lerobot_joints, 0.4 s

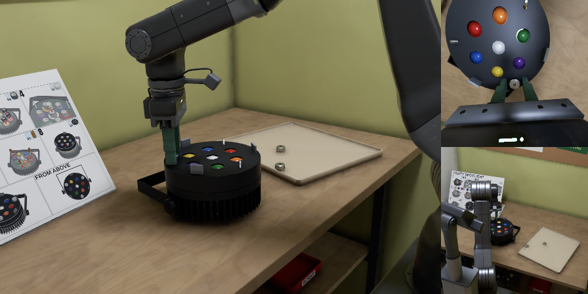R joints -26 34 77 0 69 169, 553 165 118, 0 0 -100, -60 80 0, 33. Torso joints 401. Base. Camera -49 677 414, 64 -69 -34, -74 -67 -4
{"j1.pos": -25.8, "j2.pos": 33.6, "j3.pos": 77.4, "j4.pos": -0.2, "j5.pos": 69.1, "j6.pos": 169.0, "grip.pos": 30, "t1.pos": 401.5, "forward.pos": 0.0, "left.pos": 0.0, "turn_left.pos": 0.0}

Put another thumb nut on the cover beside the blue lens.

{"j1.pos": -25.7, "j2.pos": 32.5, "j3.pos": 76.2, "j4.pos": -0.3, "j5.pos": 71.4, "j6.pos": 168.9, "grip.pos": 30, "t1.pos": 401.5, "forward.pos": 0.0, "left.pos": 0.2, "turn_left.pos": 0.0}
